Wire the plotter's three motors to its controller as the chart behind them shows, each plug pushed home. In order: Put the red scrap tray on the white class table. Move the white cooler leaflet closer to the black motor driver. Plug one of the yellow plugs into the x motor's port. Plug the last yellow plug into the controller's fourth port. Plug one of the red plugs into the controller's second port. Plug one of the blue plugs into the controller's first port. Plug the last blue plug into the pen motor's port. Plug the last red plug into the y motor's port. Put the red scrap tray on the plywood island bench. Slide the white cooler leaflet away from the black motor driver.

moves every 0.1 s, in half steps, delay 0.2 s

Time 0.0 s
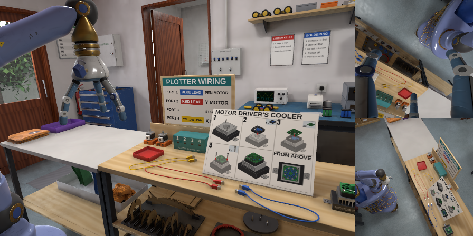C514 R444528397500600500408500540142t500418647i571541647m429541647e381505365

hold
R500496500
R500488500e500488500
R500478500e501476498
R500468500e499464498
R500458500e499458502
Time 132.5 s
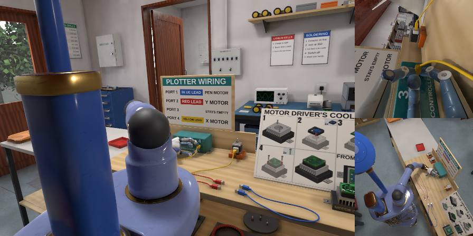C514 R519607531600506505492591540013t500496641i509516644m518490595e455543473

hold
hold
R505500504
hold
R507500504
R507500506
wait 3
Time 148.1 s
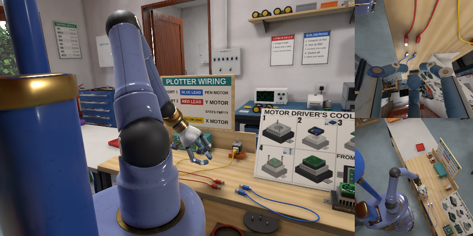C514 R525589449563577487567455559028t500478640i520511647m518490595e464472417

R499562496
R499546496
R501528498
R501514498
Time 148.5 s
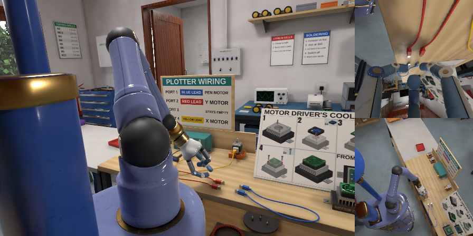C514 R525603448563577487567455559028t500478640i520511647m518490595e459483427

hold
hold
hold
R507510496499500502500
R517522492499498504500
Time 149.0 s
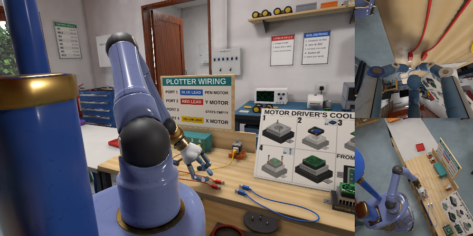C514 R525605447563577487567455559028t500478640i520511647m518490595e459485428

R522532488499498504500
R523538486499498504500
R518532488
R512522493
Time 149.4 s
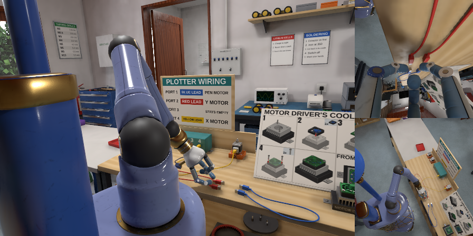C514 R528609446561578487568457559028t500478640i520511647m518490595e460488431

R505510497500500500500
hold
hold
R497500503
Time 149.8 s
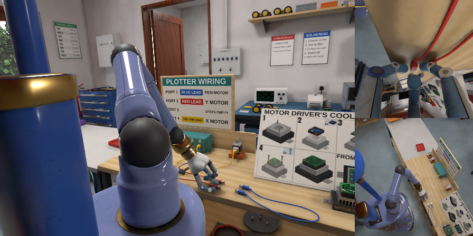C514 R530614444561578487568458560028t500478640i519511647m518490595e460492434

R496502507
R498502506
hold
hold
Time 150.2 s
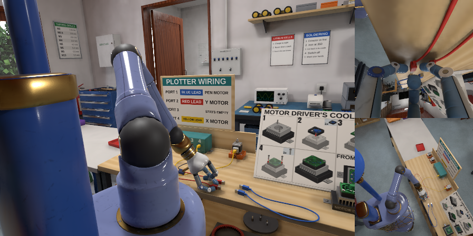C514 R530614445561578487568458560028t500478640i519511647m518490595e460493435

hold
hold
R500498500
hold
R500498500
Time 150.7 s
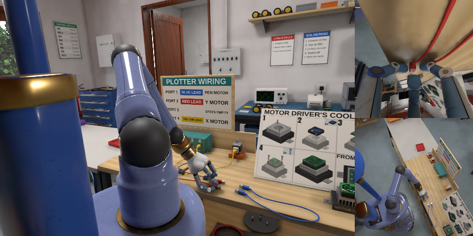C514 R530614445561578487568458560028t500478640i519511647m518490595e460493435

hold
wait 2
Rt500514500i489494498
Ri484491492
Rt500515499i484491491
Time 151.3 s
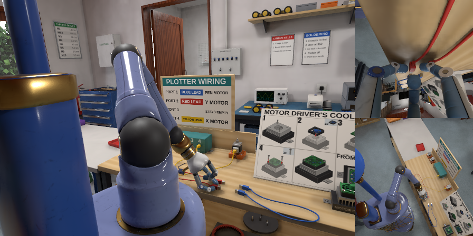C514 R530614445561578487568458560028t500478640i519511647m518490595e460492434

Rt500512497i485491490
Rt500519492i487488490
Rt500522487i489486490
Rt500522487i489484490
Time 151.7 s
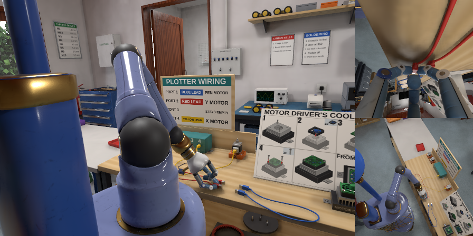C514 R530614445561578487568458560014t500490642i509511644m518490595e460492435

Rt500519488
Rt500515490
hold
hold
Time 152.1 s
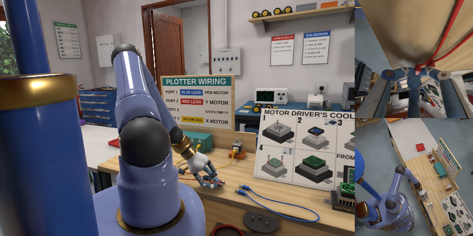C514 R530614445561578487568458560013t500496641i509516644m518490595e460492435

hold
hold
hold
hold
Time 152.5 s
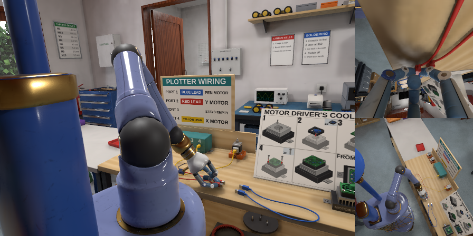C514 R530614445561578487568458560012t500496641i509516644m518490595e460492435

R500490500
R499478502500498500500
R500464508496490501500
R498456520491480502500
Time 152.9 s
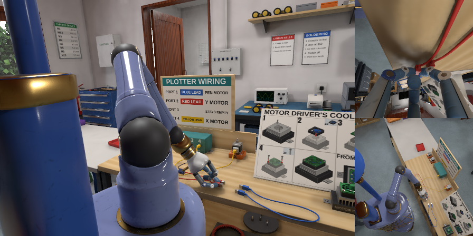C514 R530613446561579487568458560013t500496641i509516644m518490595e460490433

R496458534489464503500
R496464545484452504500
R494468550478448504500
R494472550474448503500
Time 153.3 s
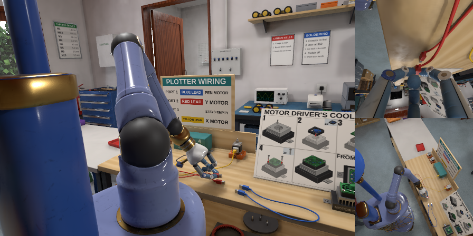C514 R529605450561579492558462572013t500496641i509516644m518490595e462484429

R495478548469454500500
R494486544462460495500
R492490541455464491500
R493492540451466488500
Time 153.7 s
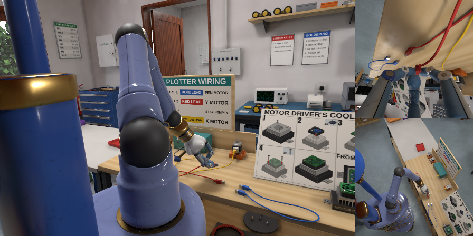C514 R528600460560580500528479594013t500496641i509516644m518490595e468479426

R493494538449466488500
R492494537449466488500
R492494537452468484500
R492494537455468481500
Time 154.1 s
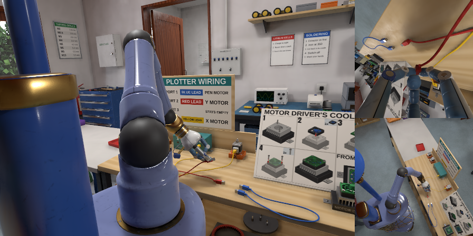C514 R527598469567573490502512599013t500496641i509516644m518490595e472484431

R490496537457468477500
R490498535458468472500
R489498532459466468500
R489496532462466466500
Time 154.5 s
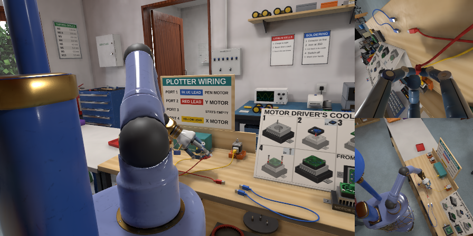C514 R525596477579560485483546587013t500496641i509516644m518490595e469494437

R489496532462466464500
R491498533462466464500
R492498529464470465500
R492498523466474467500
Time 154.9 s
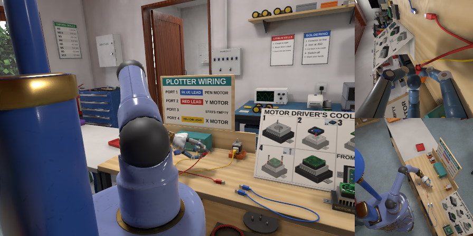C514 R524595484593535492478573564013t500496641i509516644m518490595e460506442

R494498515474482476500
R497500510483490485500
R501500502492496491500
hold
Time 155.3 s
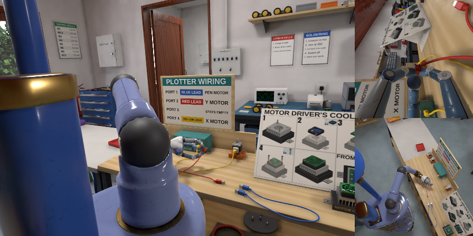C514 R522594489599513504487591539013t500496641i509516644m518490595e453518444

hold
hold
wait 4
B501503500
B505512500
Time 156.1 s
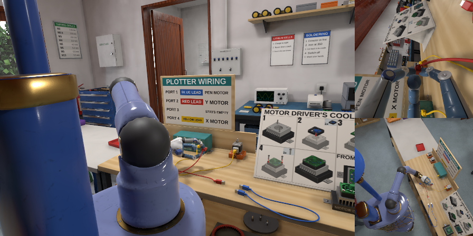C514 R522594490599510505489592537013t500496641i509516644m518490595e452518444

B510525500
B515537500
B518546500
R500500500 B521553500
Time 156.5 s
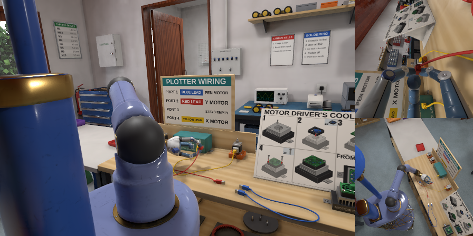C514 R518594496599510505489592537013t500496641i509516644m518490595e449518448

B522555500
B522555500
B520550500
B517542500
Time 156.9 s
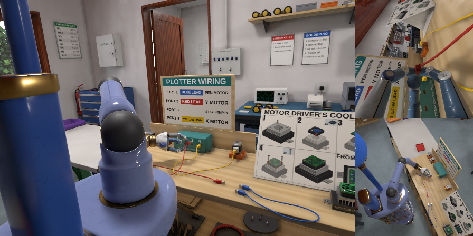C514 R503594515599510505489592537013t500496641i509516644m518490595e435518466

B512530500
B507517500
hold
hold
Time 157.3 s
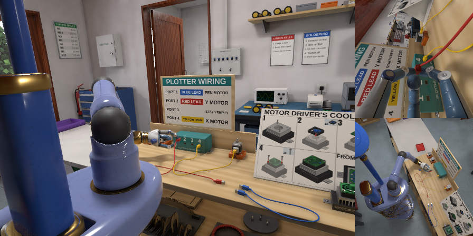C514 R492594528599510505489592537013t500496641i509516644m518490595e423518481

hold
hold
hold
hold
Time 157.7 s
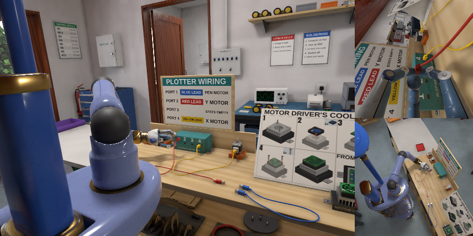C514 R492594528599510505489592537013t500496641i509516644m518490595e422518483

R504510507
R508522517
R513540529
R519552537
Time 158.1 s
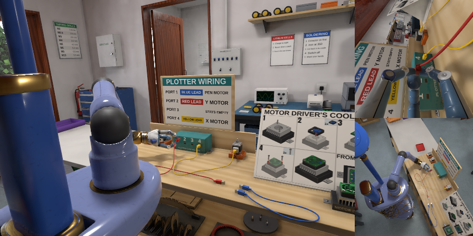C514 R493595530599510505489592537013t500496641i509516644m518490595e423519483

R520550539
R519538535
R516520525
R510508515
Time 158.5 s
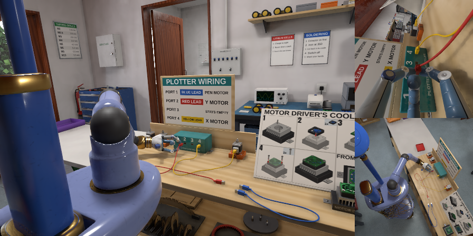C514 R497606538599510504489592537013t500496641i509516644m518490595e428534487

R504502507
hold
hold
hold
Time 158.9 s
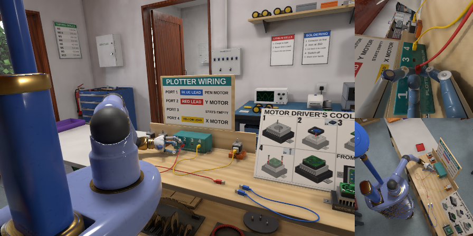C514 R498607540599510505489592537013t500496641i509516644m518490595e429536487

hold
hold
R499498502
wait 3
R499498502
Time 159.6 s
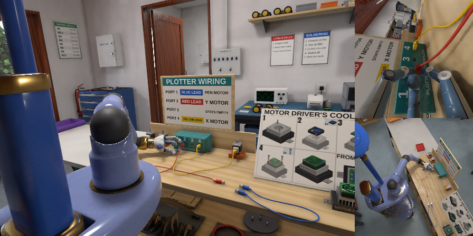C514 R498607540599510505489592537013t500496641i509516644m518490595e429536487

R501498504
R503498505
R505498505
hold
R501500502
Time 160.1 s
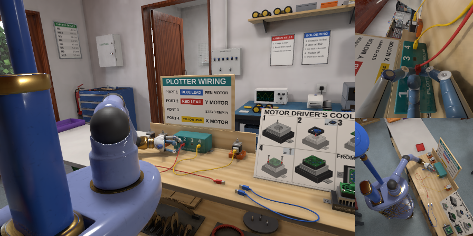C514 R498606541599510505489592537013t500496641i509516644m518490595e429537487

hold
hold
hold
R502500501
R505500504
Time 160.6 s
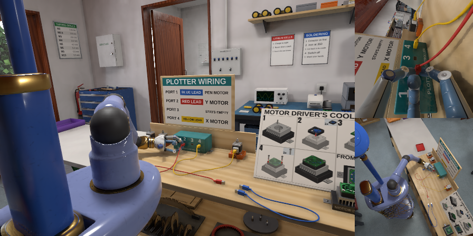C514 R499607542599510505489592537013t500496641i509516644m518490595e430537488

R507500506
R506500508
hold
hold
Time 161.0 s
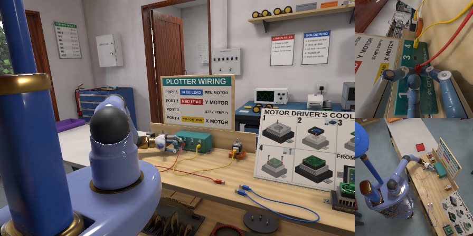C514 R499606542599510505489592537013t500496641i509516644m518490595e430537488

hold
hold
R503500503
hold
hold
R503500503
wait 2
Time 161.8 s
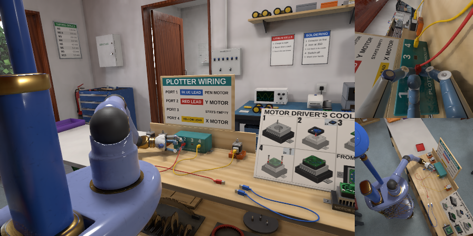C514 R499606543599510505489592537013t500496641i509516644m518490595e431538488

R503502503500490500500
R503500503500480500500
R504500501499468502500
R502500501499458502500
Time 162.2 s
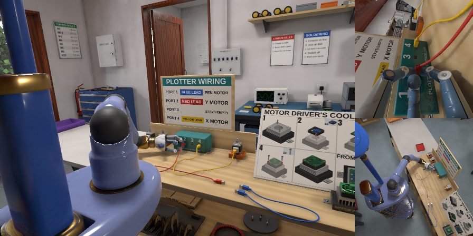C514 R500607543599510507488592537013t500496641i509516644m518490595e430537488

R502500501499452502500
R502500501499452502500
R502500501499454502500e472484488
R502500501499456502500
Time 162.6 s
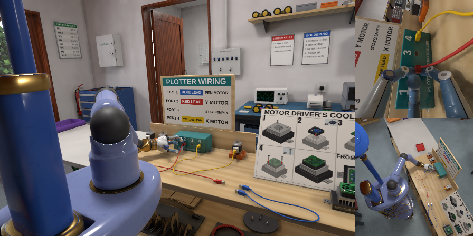C514 R500606543593511534477592532013t500496641i510516644m518490595e422530485

R502502501499462502500
R501502498499472502500
R499502502499484502500
hold
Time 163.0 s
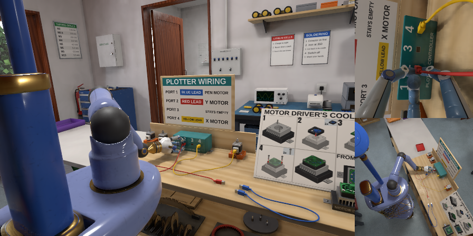C514 R500606543579512560468592524013t500496641i510516644m518490595e418528483

hold
Rt500498500
Ri492488494
Rt500498500
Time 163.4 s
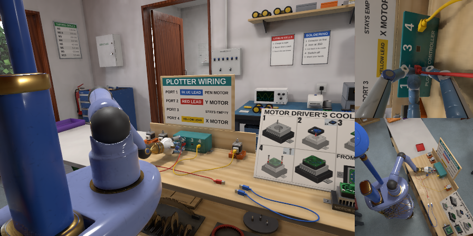C514 R500606543575513565466592521013t500496641i510515645m518490595e418528483

Rt500499500
R501498496
R499498489
R497498482
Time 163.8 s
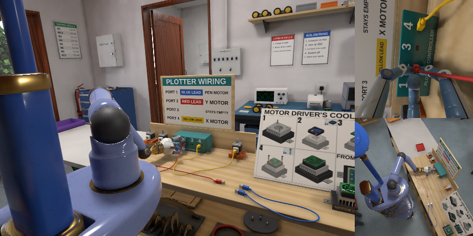C514 R500607543575513565466592521015t500491642i511512644m518490595e418528483

R494500477
R492500477
R493500479
hold
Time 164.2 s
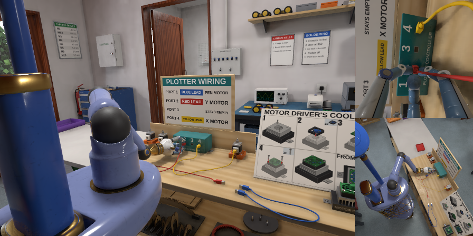C514 R499607540574513566466592521015t500489643i508512643m518490595e417528483

Rt500503499
hold
hold
Rt500510494
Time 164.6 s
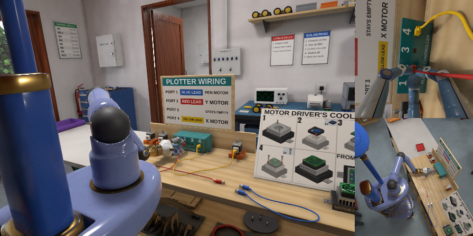C514 R499607538574513566466592521013t500490643i506510642m518490595e416528482

hold
Rt500511493
R500500500
Rt500511493
hold
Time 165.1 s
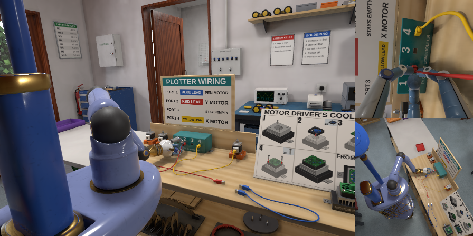C514 R499607538574513566466592521012t500492642i506512642m518490595e416528482

Rt500505497i493488497
Rt500506495i490484490
hold
hold
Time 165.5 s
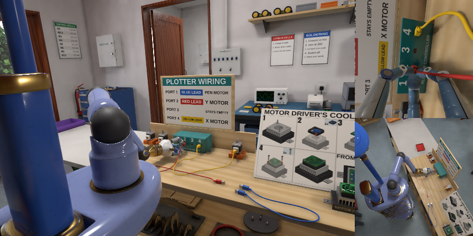C514 R499607538574513566466592521012t500491642i505512643m518490595e416528482

Rt500509494
Rt500511493
Rt500513492
hold
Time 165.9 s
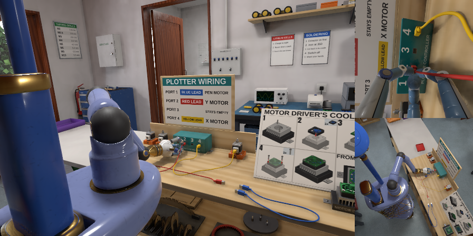C514 R499607538574513565466592521011t500492641i504511642m518490595e416528482

hold
hold
R501500504
R502500509
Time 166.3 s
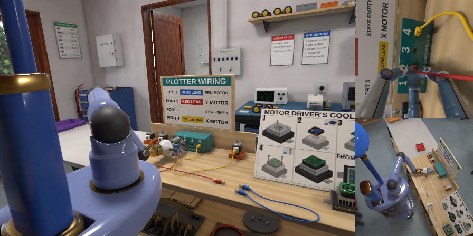C514 R499607538574513566466592521010t500494640i505512642m518490595e416528482

R504500514
R507500519t500502500
R510500522t500504498
R514500525t500506496
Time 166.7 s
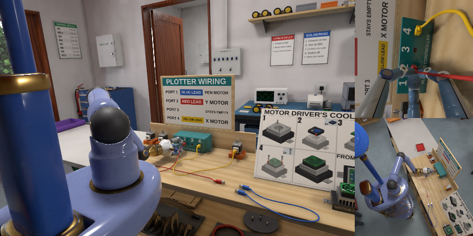C514 R498607539575513565466592521010t500494639i505513642m518490595e416528482

R516498525t500509493
R515500527t500511492
Rt500513491
hold
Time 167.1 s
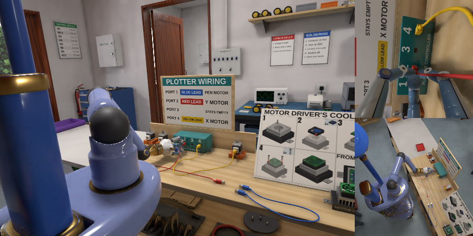C514 R499607540575513565466592521011t500495635i504514641m518490595e417528483

hold
hold
R507500519
R504500514
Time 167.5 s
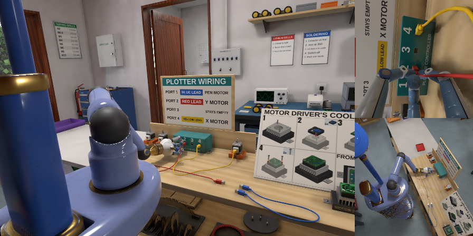C514 R500607540575514565465592521011t500496634i504515640m518490595e417528483

R500502508
R498502501
R495502496
R493502494
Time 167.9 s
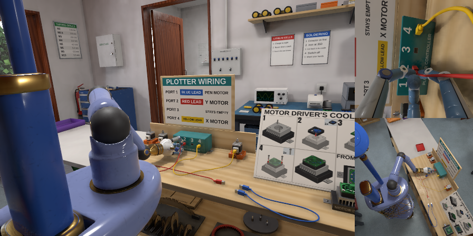C514 R499607540575513565465592521011t500496635i504514641m518490595e417527483

Rt500500504
R495500495t500502503
Rt500503502
Rt500507498
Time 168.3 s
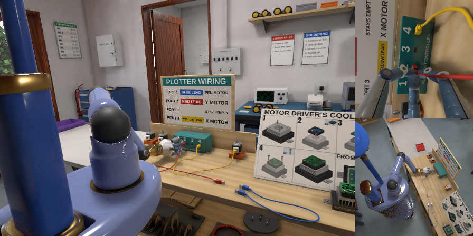C514 R499607539574513566466592521010t500494639i505512642m518490595e417528483

Rt500510493
Rt500495498i505501499
Rt500488501i509501499
Rt500488501i513498500
Rt500488500i516500503
